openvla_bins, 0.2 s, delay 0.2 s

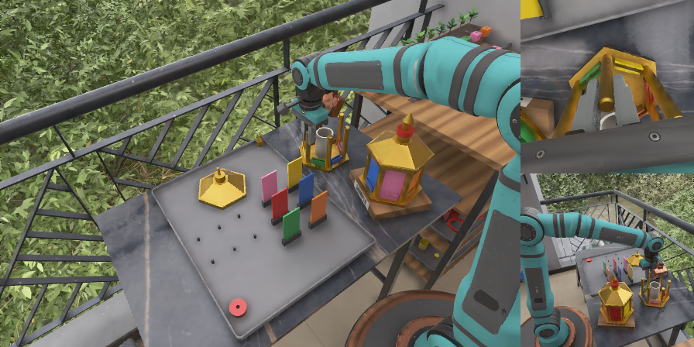R 149 -109 1014, 7 70 71, -55 -56 62, 15. Camera 1479, -8 -70 -71

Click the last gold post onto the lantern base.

128 127 126 128 128 128 88
